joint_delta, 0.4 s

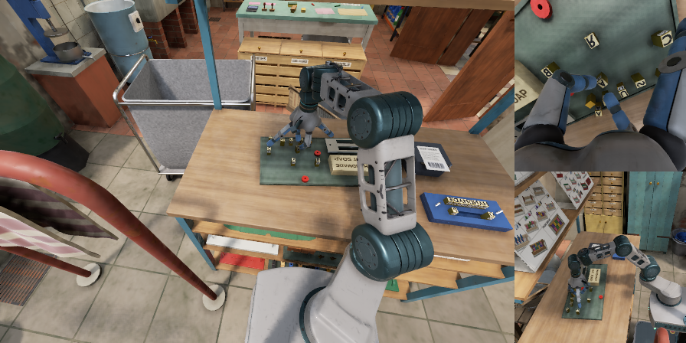R joints 30 -53 35 75 1 69 2, 631 97 68, 1 0 -100, 94 35 1, 24, tips 0 -21 157, 125 0 138, 0 22 157, -124 0 138. Torso joints 547. Base. Camera 14 174 651, 60 9 -79, 15 -99 0

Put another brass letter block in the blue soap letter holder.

R498499504501499494504501t500500500i500500500m500500500r500500500 B500500500
